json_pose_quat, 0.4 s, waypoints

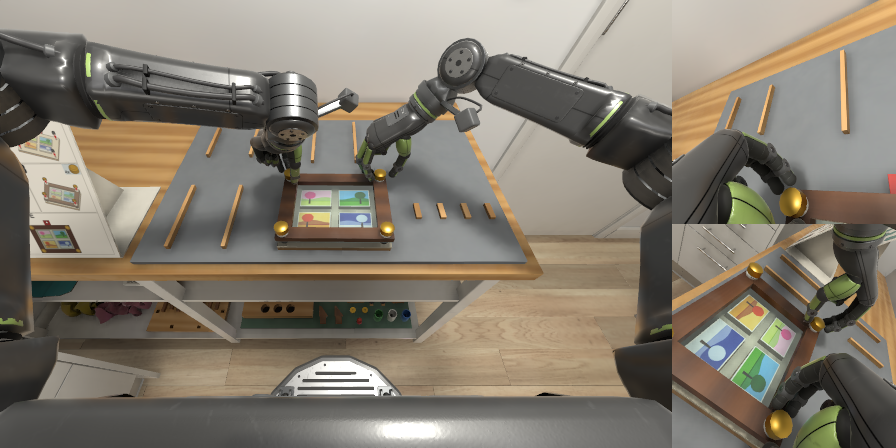R 503 -99 73, -1 -1 -100, -3 100 -1, 30, tips 15 25 124, 24 69 125, 6 69 125, -10 40 66, -22 39 60. L 504 97 75, 0 0 -100, -85 -53 0, 30, tips 15 -24 124, 23 -69 126, 6 -69 126, -10 -40 66, -22 -39 59. Base. Head 0 54. Camera 96 -1 450, 59 0 -81, 0 -100 0
{"right": {"position": [0.503, -0.099, 0.073], "rotation": [0.007, 0.017, -1.000, 0.007], "gripper": 0.030, "thumb": [0.015, 0.025, 0.124], "index": [0.024, 0.069, 0.125], "middle": [0.006, 0.069, 0.125], "ring": [-0.010, 0.040, 0.066], "little": [-0.022, 0.039, 0.060]}, "left": {"position": [0.504, 0.097, 0.075], "rotation": [0.000, -0.874, 0.487, 0.003], "gripper": 0.030, "thumb": [0.015, -0.024, 0.124], "index": [0.023, -0.069, 0.126], "middle": [0.006, -0.069, 0.126], "ring": [-0.010, -0.040, 0.066], "little": [-0.022, -0.039, 0.059]}, "base": [0.000, 0.000, 0.000], "head": [-0.003, 0.942]}

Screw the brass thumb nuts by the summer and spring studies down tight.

{"right": {"position": [0.504, -0.098, 0.074], "rotation": [0.006, 0.419, -0.908, 0.003], "gripper": 0.025, "thumb": [0.015, 0.029, 0.124], "index": [0.024, 0.067, 0.125], "middle": [0.006, 0.068, 0.125], "little": [-0.021, 0.039, 0.059]}, "left": {"position": [0.505, 0.096, 0.075], "rotation": [0.004, -0.995, 0.096, 0.004], "gripper": 0.024, "thumb": [0.015, -0.028, 0.123], "index": [0.023, -0.066, 0.125], "middle": [0.006, -0.066, 0.125], "ring": [-0.010, -0.041, 0.066], "little": [-0.022, -0.040, 0.059]}, "head": [0.000, 0.941]}
